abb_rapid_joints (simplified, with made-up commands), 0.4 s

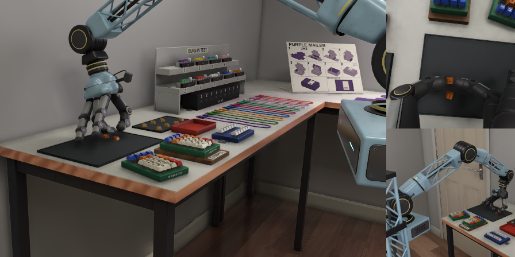R joints 24 59 12 68 -11 77 -88, 765 -225 24, -37 10 -93, 23 97 2, 17, tips 0 -21 158, 30 125 157, 0 19 160, -30 125 157. Torso joints 456. Camera 286 900 340, 21 -95 -24, -97 -23 4
MoveAbsJ [23.9,58.8,12.1,67.9,-10.7,76.7,-88.0], v10, fine, tool0;
g_MoveTo 16.7;
Set_thumb [0.0,-20.9,157.6];
Set_index [30.3,124.9,156.7];
Set_middle [0.0,19.1,160.2];
Set_ring [-30.3,124.7,156.7];
Set_torso [455.8];

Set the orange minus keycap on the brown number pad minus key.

MoveAbsJ [23.4,59.9,12.1,68.3,-12.2,75.2,-89.8], v50, fine, tool0;
g_MoveTo 17.1;
Set_thumb [0.0,-20.6,157.8];
Set_index [30.3,124.6,156.4];
Set_middle [0.0,18.8,160.1];
Set_ring [-30.3,125.0,156.4];
